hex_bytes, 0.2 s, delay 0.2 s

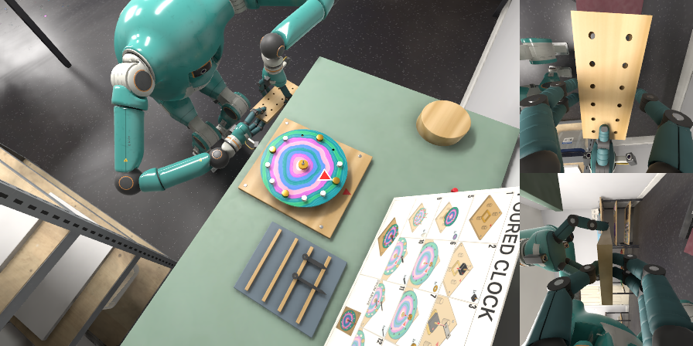R -75 899 659, 65 -1 76, 2 100 -1, 7, tips 0 -12 145, 12 12 146, -12 12 146. L -28 889 714, 0 100 0, 75 0 -66, 78, tips 0 49 145, 12 -46 147, -12 -47 147. Base. Camera 1594, -9 90 42, 100 10 0

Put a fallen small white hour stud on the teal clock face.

800800800800800800FFF80066191B8009428B48009798E180080080080080080089F8006EA7898008F67BC8008E97BD800800800
